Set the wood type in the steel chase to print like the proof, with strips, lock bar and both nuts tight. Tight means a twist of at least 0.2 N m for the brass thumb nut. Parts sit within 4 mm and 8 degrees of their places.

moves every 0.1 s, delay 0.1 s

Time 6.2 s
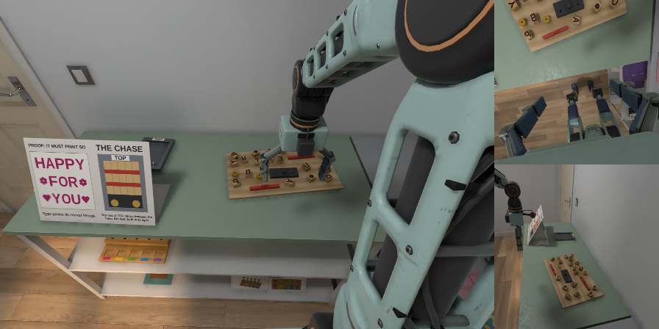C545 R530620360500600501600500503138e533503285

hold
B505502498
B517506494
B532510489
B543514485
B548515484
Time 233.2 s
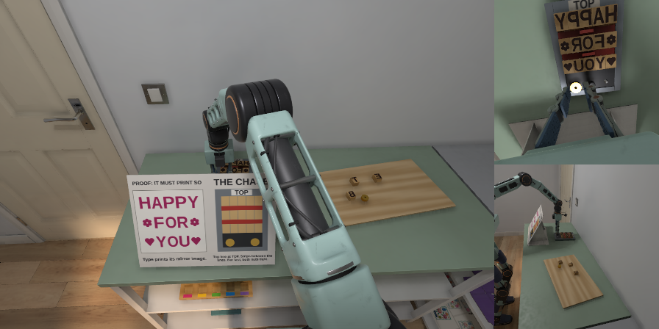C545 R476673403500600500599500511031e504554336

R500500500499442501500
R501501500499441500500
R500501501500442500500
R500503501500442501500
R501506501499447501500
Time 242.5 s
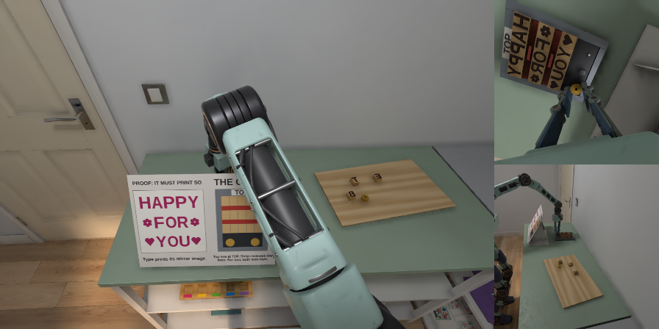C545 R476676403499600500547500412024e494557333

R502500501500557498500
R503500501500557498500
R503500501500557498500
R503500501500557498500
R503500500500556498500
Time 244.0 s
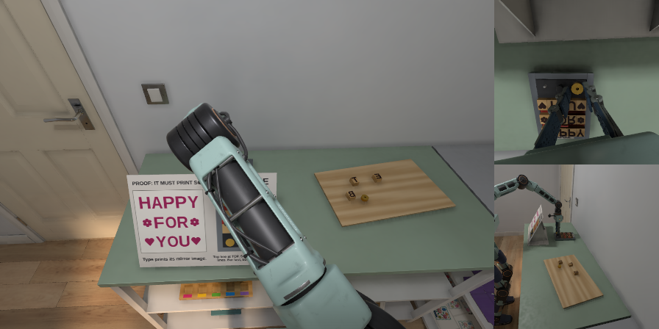C545 R476676404500600500403500475031e482562328

R500497499500490500500
R500494499500479500500
R500492500500463500500
R500494500499449500500
R499497500499442500500
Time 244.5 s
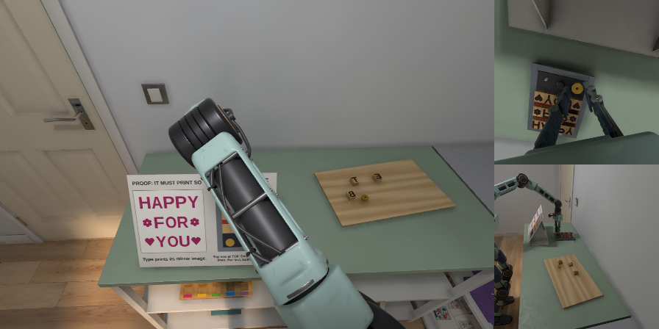C545 R476674404500600501416500446031e484559328

R499499499499442500500
R499499499500441501500
R500500499500442501500
R500500499500441501500
R500500499499441500500
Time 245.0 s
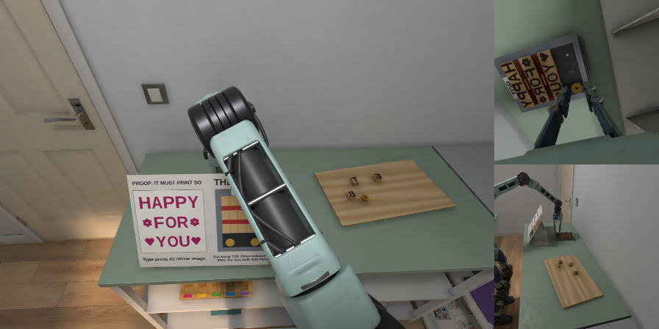C545 R476673404500600501508501400031e491556331

R501500499499442500500
R500500499499442501500
R501500499500441501500
R501500500500441501500
R500500500499441500500
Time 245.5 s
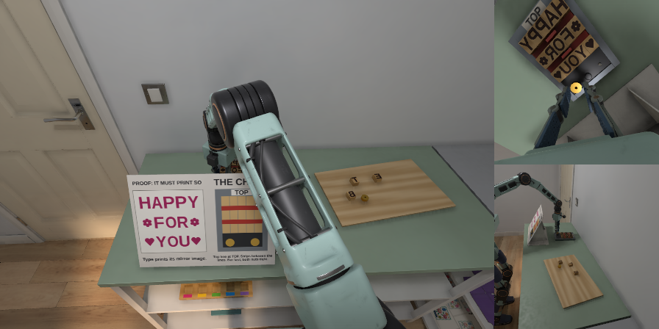C545 R476673403500600500592500461031e499554334

R500500500499442500500
R501500500499442501500
R502500500500443501500
R501500500500442501500
R500500500500441500500
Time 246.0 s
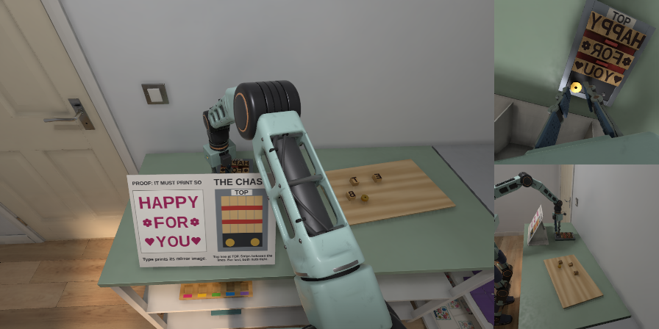C545 R477673403500600500577500563031e508554338

R500503501500442500500
R500506501499444501500
R500507501499457501500
R500507501500472500488
R499505499500485500500
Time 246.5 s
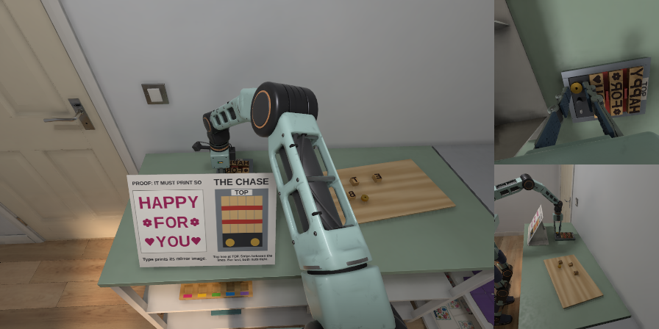C545 R477675404500600500488500599031e515557341

hold
hold
hold
hold
R501499499500515500500
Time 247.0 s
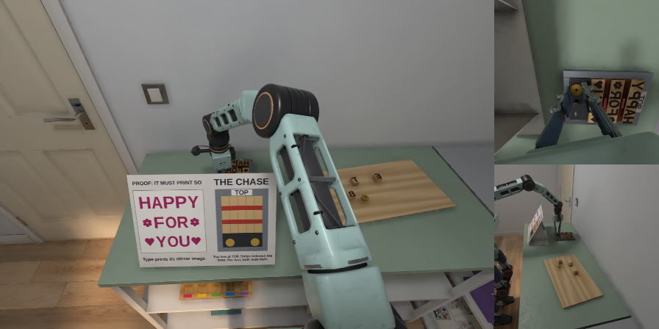C545 R477676404500600500475500597024e516559342

R501500499500531500500
R501500499500543499500
R501500499500551499500
R500500499500554499500
R500500499500554499500
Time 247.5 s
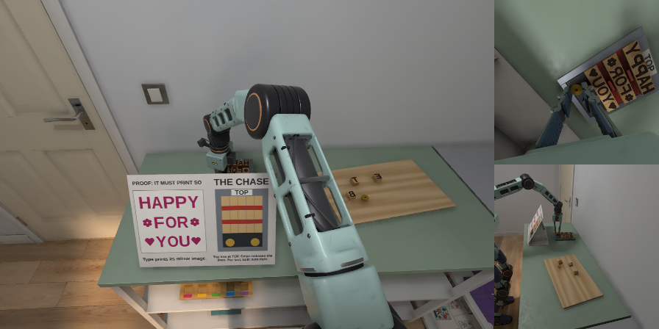C545 R477677404499600500533500595024e512557340

R500500499500553499500
R500500499500554499500
R500500499500554499500
R500500499500553499500
R500500500500554498500
